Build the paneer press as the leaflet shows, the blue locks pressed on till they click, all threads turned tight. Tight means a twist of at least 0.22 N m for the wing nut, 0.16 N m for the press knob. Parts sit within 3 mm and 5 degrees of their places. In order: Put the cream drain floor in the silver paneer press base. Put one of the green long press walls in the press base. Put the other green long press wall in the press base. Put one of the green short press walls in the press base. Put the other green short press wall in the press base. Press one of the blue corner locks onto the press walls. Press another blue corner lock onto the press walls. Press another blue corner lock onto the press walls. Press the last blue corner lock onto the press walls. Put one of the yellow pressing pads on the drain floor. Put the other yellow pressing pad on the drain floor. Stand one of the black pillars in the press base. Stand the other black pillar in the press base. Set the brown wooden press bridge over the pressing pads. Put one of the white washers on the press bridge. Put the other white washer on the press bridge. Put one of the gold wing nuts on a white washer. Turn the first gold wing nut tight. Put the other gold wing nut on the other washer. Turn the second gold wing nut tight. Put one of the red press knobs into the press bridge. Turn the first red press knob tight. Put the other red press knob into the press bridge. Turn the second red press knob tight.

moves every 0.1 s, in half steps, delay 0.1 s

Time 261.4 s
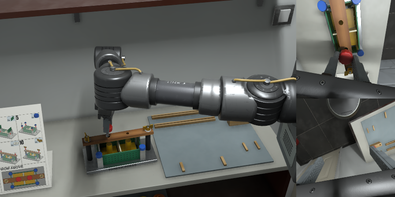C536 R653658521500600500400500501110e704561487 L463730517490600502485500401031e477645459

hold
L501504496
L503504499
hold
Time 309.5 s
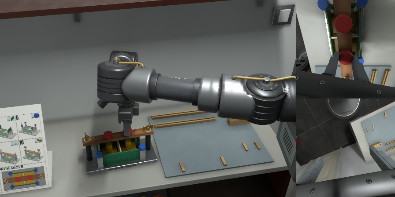C536 R652658522500600500400500501110e705561489 L480738522500600500515500599031e479645466

L498500499500632500500
L500500500502632501500
L500500500502632501500
Re500502500 L500500500502630501500e499492502
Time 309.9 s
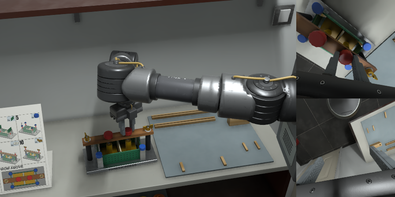C536 R652658522500600500400500501110e705561489 L480738522500600500585500552031e479645466

L498500499500630500500
L498500499500632500500
L498500499500632500500
L500500500500632500500
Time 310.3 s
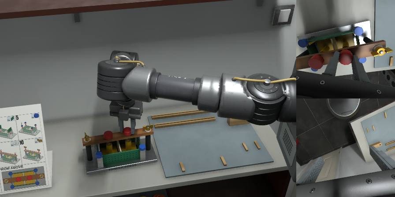C536 R652658522500600500400500501110e705561489 L480738522500600500595500470031e479644466

L500500500500632500500
L500500500500632500500
L498500499500632500500
L498500499500606500500
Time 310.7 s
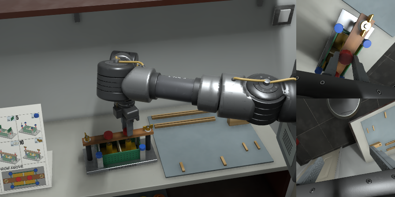C536 R652658522500600500400500501110e705561489 L480738522500600500539500408031e479644466

L498500499500560500500
hold
hold
hold
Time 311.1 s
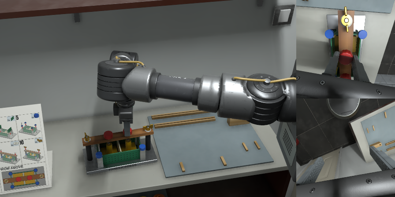C536 R652658522500600500400500501110e705561489 L480738522500600500503500400031e479644466

L500500500499500502510
hold
hold
hold
L500498500500474500500e499494497
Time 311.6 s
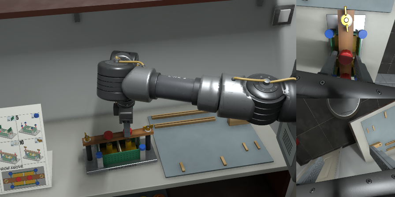C536 R652658522500600500400500501110e705561489 L480738522500600500503500400041e479644467

L500498500502428501500
L500498500502388501500
L500500500500370500500
L500500500501370498500
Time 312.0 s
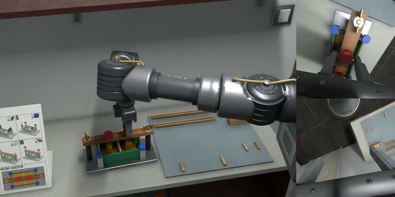C536 R652658522500600500400500501110e705561489 L480738522500600500540500409041e479644466

L500500500500370500500
L501500498500368500500e499498497
L501500498500368500500
L502498501500368500500
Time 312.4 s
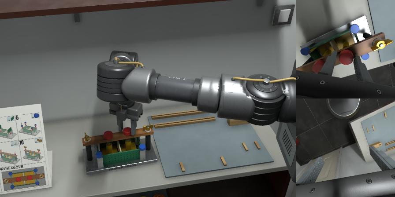C536 R652658522500600500400500501110e705561489 L480738522500600500598500481041e479644466

L500500500500368500500
L500500500500368500500
L500500500500370500500
L500500500500368500500
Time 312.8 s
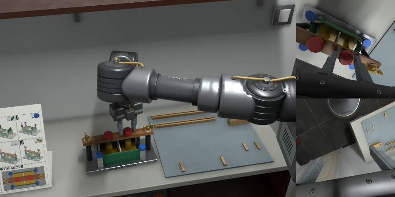C536 R652658522500600500400500501110e705561489 L480738522500600500585500553041e479645466

Re500502500 L500500500500370500500e500496500
L502500501500368500500
L502498501500368500500
L501498498500368500500
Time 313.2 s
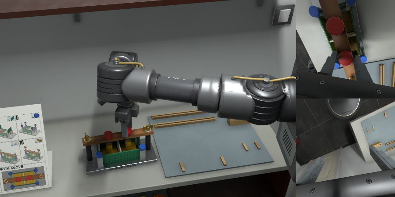C536 R652658522500600500400500501110e705561489 L480738522500600500515500599041e479645466

L501500498500368500500
L500500500500368500500
L500500500500368500500
L500500500500368500500
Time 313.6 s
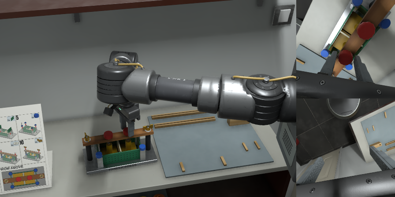C536 R652658522500600500400500501110e705561489 L480738522500600500434500575041e479646466

L500500500500370500500e500498500
L500498500500394500460
L500498500500438500500
hold
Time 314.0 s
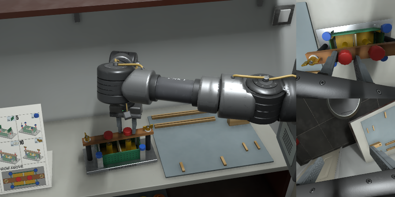C536 R652658522500600500400500501110e705561489 L480738522500600500400500498041e479646466

hold
hold
hold
L498500499500528500500
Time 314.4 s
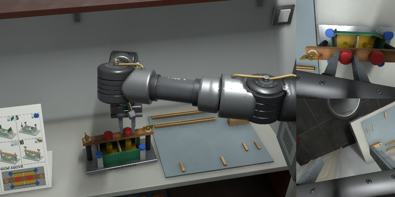C536 R652658522500600500400500501110e705561489 L480738522500600500400500494031e479646466

L498500499500572500500
L498500499500612500500
L498500499500628500500
L498500499500632500500
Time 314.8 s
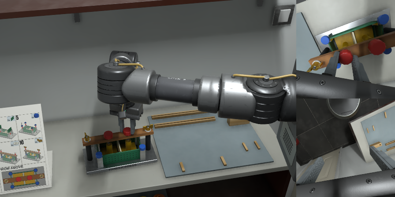C536 R652658522500600500400500501110e705561489 L480738522500600500409500541031e479646466

Re500502500 L498500499500634500500e499492502
L498500499500634500500
L498500499500636500500
L498500499499636502500
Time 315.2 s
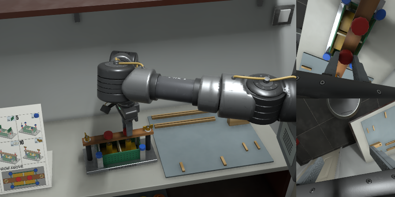C536 R652658522500600500400500501110e705561489 L481738522500600500472500596031e479645466

L498500499499632502500
L498500499500632500500
L498500499500634500500
Re500502500 L498500499500632500500e499492502
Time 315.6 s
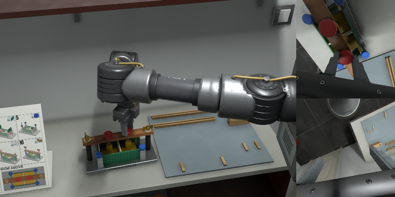C536 R652658522500600500400500501110e705561489 L481738522500600500554500584031e479645466

L498500499502634501500
L497500501502634501500
L497500501500632500500
L499500502500632500500
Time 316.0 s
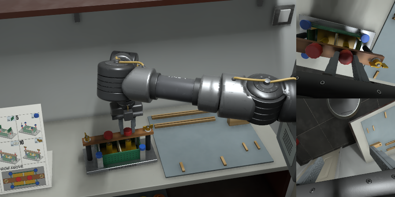C536 R652658522500600500400500501110e705561489 L480738522500600500599500513031e479644466

L500500500500632500500
L500500500500632500500
L500500500500632500500e500494500
Re496498492 L500500500500630500500
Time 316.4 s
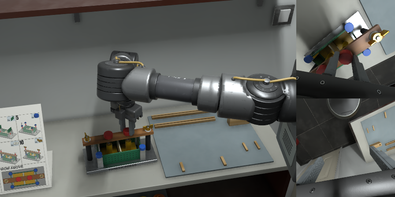C536 R652658522500600500400500501110e705561489 L480738522500600500566500425031e479644467

L500500500500630500500
L500500500500606500500e500496500
L500500500500562500500
hold
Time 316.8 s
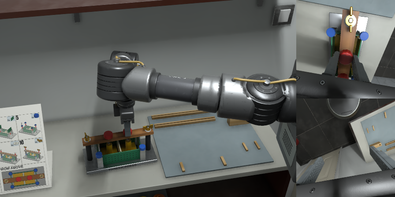C536 R652658521500600500400500501110e705561488 L480738522500600500507500400031e479644467

hold
hold
L500500500500500500510
hold
hold
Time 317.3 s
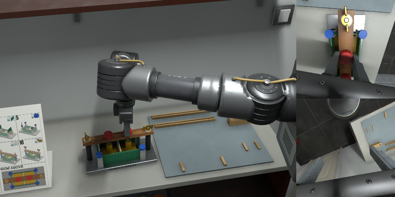C536 R652658521500600500400500501110e705561488 L480738522500600500503500400032e479643467

hold
L500500500500492500500
L500500500500452500500
L500498500500406500500
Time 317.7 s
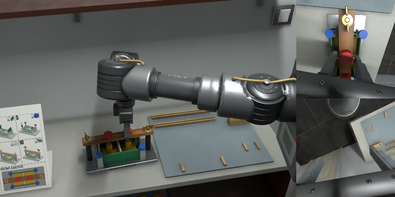C536 R652658522500600500400500501110e705561488 L480738522500600500507500400041e479643467

L500498500500376500500
L500500500500370500500
L500500500500368500500
L501500498500370500500
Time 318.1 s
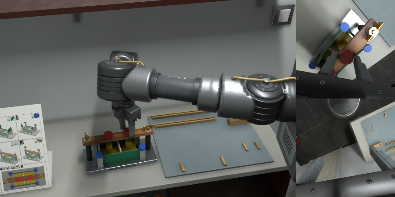C536 R652658522500600500400500501110e705561488 L480738522500600500575500434041e479644467

Re500502500 L500498500502368501500e499496497
L501500498500370500500
L502498501500368500500
L502500501500368500500
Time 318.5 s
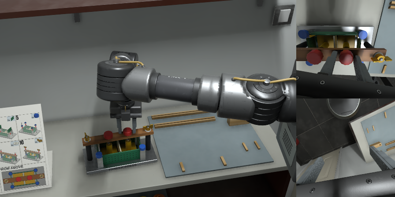C536 R652658521500600500400500501110e705561488 L480738522500600500599500513041e479644466

L500500500500368500500
L498500499500368500500
L500500500500368500500
L500500500500368500500
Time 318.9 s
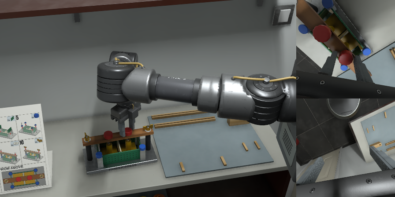C536 R652658522500600500400500501110e705561488 L480738522500600500555500584041e479645466

L501500498500368500500
Re500502500 L501498498500368500500e499496502
L502500501500368500500
L501498503500368500500
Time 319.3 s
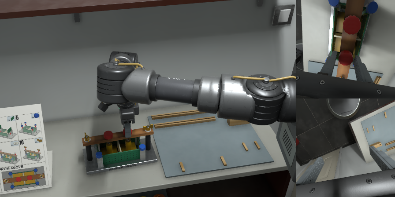C536 R652658522500600500400500501110e705561488 L480738522500600500472500596041e479646466

L500500500500368500500
L501500498500368500500
L501500498500368500500
L500500500501376498460
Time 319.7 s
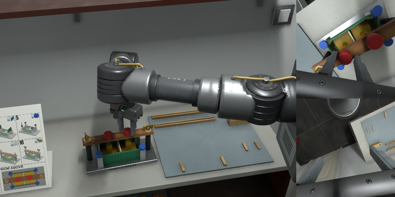C536 R652658522500600500400500501110e705561488 L480738522500600500409500541041e479646466

L500500500500416500500
L500500500500462500500
hold
hold
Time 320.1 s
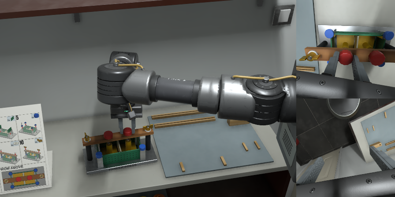C536 R652658522500600500400500501110e705561488 L480738522500600500400500494031e479646466

hold
L498498499500508500500
L500498500500548500500
L500498500500594500500e500494500
L500498500500624500500
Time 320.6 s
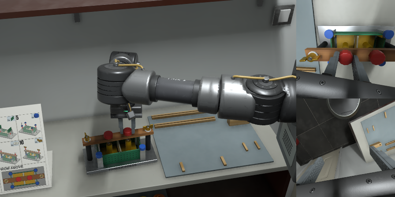C536 R652658522500600500400500501110e705561488 L480738522500600500400500503031e479646466

L500498500500632500500
L500498500500634500500
L500498500500634500500
Re500502500 L500498500500632500500e499492502
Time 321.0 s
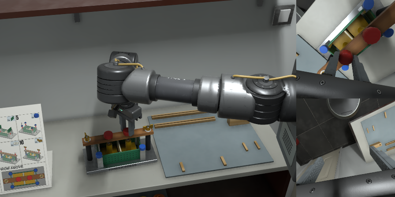C536 R652658522500600500400500501110e705561489 L480738522500600500435500576031e479646466

L500498500500632500500
L500498500500634500500
L500498500500632500500
L500498500500632500500
